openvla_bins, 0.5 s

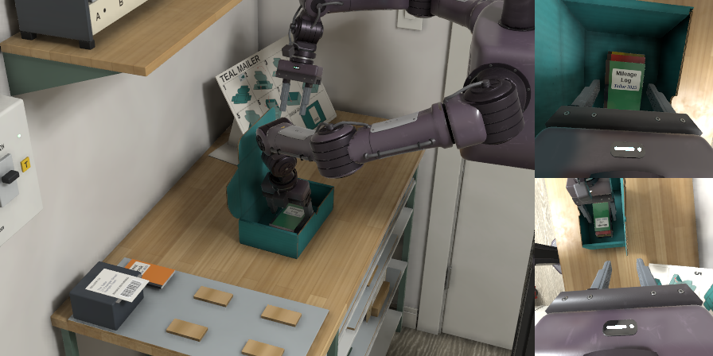R 67 -182 2129, -17 97 14, -90 -21 37, 45. L 60 88 2062, 16 64 76, 90 22 -37, 86. Base. Camera 1199, -1 -85 -53

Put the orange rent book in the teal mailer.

128 128 128 128 128 128 103 127 115 115 128 128 128 199 128 128 128
